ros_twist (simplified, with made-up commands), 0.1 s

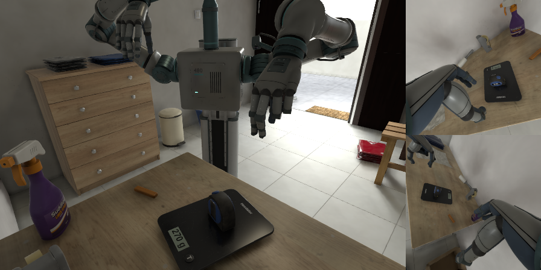R 415 -119 355, 0 0 -100, 100 9 0, 93, tips 15 -10 122, 21 103 119, 4 105 123, -13 105 119, -28 101 98. L 599 229 230, -1 1 -100, -93 37 1, 58, tips 15 -10 122, 23 -82 123, 6 -84 123, -9 -31 78, -18 -32 70. Camera 1074 223 429, -87 -24 -43, -24 97 -4

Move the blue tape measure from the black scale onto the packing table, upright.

right_twist: {linear: {x: 0.000, y: 0.000, z: 0.000}, angular: {x: 0.00, y: 0.00, z: 0.00}}
right_gripper: {position: 0.093}
right_thumb: {thumb_x: 0.000, thumb_y: 0.000, thumb_z: 0.000}
right_index: {index_x: 0.000, index_y: 0.000, index_z: 0.000}
right_middle: {middle_x: 0.000, middle_y: 0.000, middle_z: 0.000}
right_ring: {ring_x: 0.000, ring_y: 0.000, ring_z: 0.000}
right_little: {little_x: 0.000, little_y: 0.000, little_z: 0.000}
left_twist: {linear: {x: 0.097, y: -0.120, z: -0.090}, angular: {x: 0.02, y: 0.03, z: -0.68}}
left_gripper: {position: 0.054}
left_thumb: {thumb_x: 0.003, thumb_y: -0.032, thumb_z: -0.005}
left_index: {index_x: 0.000, index_y: 0.017, index_z: 0.000}
left_middle: {middle_x: 0.000, middle_y: 0.028, middle_z: -0.004}
left_ring: {ring_x: 0.000, ring_y: 0.000, ring_z: 0.000}
left_little: {little_x: 0.000, little_y: 0.000, little_z: 0.000}
